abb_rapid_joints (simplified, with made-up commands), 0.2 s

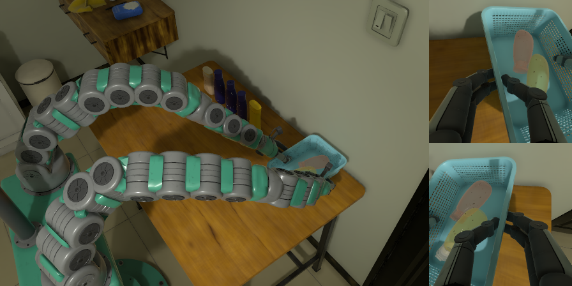R joints -21 21 27 13 32 12 14, 882 -248 65, 61 35 -71, 37 -92 -14, 0, tips 0 -8 145, 12 11 146, -12 6 146. L joints -22 20 0 20 42 -1 62, 845 -95 63, 67 -22 -71, -18 -97 14, 0, tips 0 9 145, 12 -11 146, -12 -6 145. Camera 255 -806 1194, 26 61 -75, 88 -47 -7
T_ROB_R: MoveAbsJ [-21.4,21.2,27.3,13.2,31.8,12.0,14.0], v10, fine, tool0;
T_ROB_R: g_MoveTo 0.0;
T_ROB_R: Set_thumb [0.0,-8.2,145.2];
T_ROB_R: Set_index [11.5,10.5,146.4];
T_ROB_R: Set_middle [-11.5,6.1,145.6];
T_ROB_L: MoveAbsJ [-22.0,20.0,-0.1,19.6,42.3,-1.3,62.0], v10, fine, tool0;
T_ROB_L: g_MoveTo 0.0;
T_ROB_L: Set_thumb [0.0,8.5,145.0];
T_ROB_L: Set_index [11.5,-10.9,146.1];
T_ROB_L: Set_middle [-11.5,-5.9,145.2];

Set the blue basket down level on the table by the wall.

T_ROB_R: MoveAbsJ [-21.9,21.4,27.6,13.1,32.4,12.0,13.3], v30, fine, tool0;
T_ROB_R: Set_thumb [0.0,-0.3,141.6];
T_ROB_R: Set_index [11.5,3.5,143.7];
T_ROB_R: Set_middle [-11.5,2.2,144.0];
T_ROB_L: MoveAbsJ [-23.5,20.1,1.3,19.6,40.6,-1.5,61.9], v30, fine, tool0;
T_ROB_L: Set_thumb [0.0,1.6,141.9];
T_ROB_L: Set_index [11.5,-2.9,143.1];
T_ROB_L: Set_middle [-11.5,-3.9,145.2];
